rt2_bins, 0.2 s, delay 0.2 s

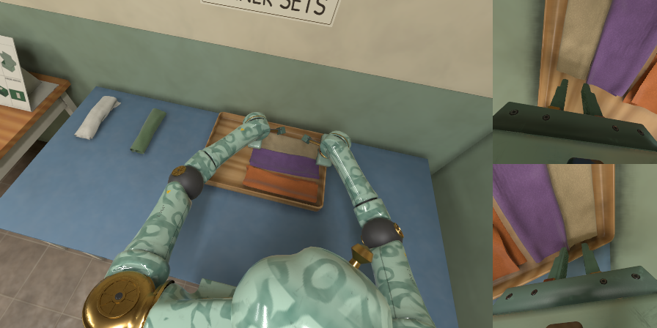R 722 -136 79, 46 -1 -89, 89 0 46, 27. L 731 118 89, 49 -1 -87, -87 -1 -49, 27. Base. Camera 109 67 874, 53 7 -85, 22 -97 5

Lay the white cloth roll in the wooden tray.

0 121 129 141 129 132 128 186 120 128 141 129 132 128 186 128 128 128
